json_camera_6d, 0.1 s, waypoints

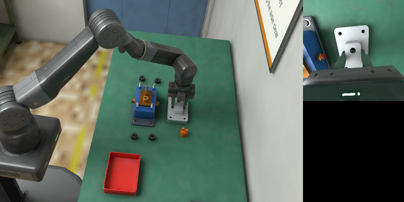R 118 19 1507, -6 66 75, 99 10 -1, 40. Base. Camera 1175, 6 -66 -75
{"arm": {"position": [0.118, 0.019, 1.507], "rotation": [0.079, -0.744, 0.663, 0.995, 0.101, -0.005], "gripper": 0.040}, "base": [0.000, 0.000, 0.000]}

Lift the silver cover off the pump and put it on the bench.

{"arm": {"position": [0.117, 0.023, 1.512], "rotation": [0.086, -0.743, 0.664, 0.995, 0.103, -0.013], "gripper": 0.000}, "base": [0.000, 0.000, 0.000]}
